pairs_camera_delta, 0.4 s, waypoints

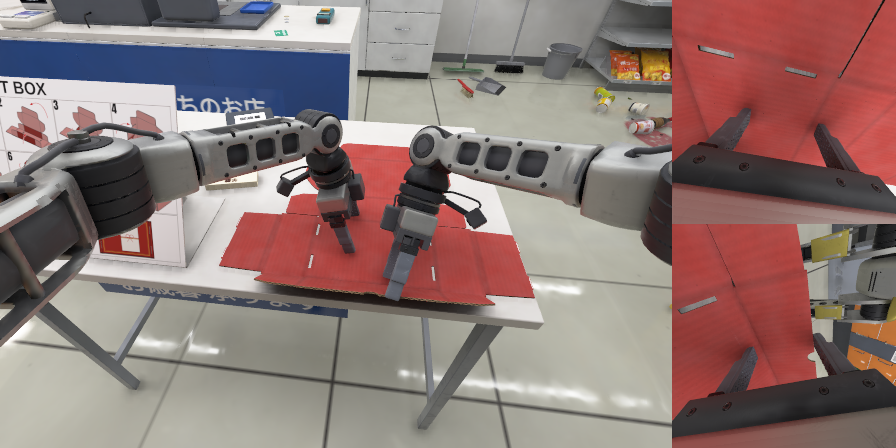R 89 90 516, -28 94 20, -10 18 -98, 78. L 30 8 630, 28 70 65, 13 -70 70, 89. Base. Head 8 45. Camera 1267, 0 -71 -71

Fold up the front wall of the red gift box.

R: position x=+0 y=+14 z=+4 rotation rx=+12.4 ry=+1.7 rz=-1.0 grip=+27 | L: position x=+0 y=+13 z=+10 rotation rx=+0.0 ry=-0.1 rz=+0.3 grip=+1 | base forward=+0 left=+0 turn_left=+0.0 | head pan=-0.1 tilt=+0.0
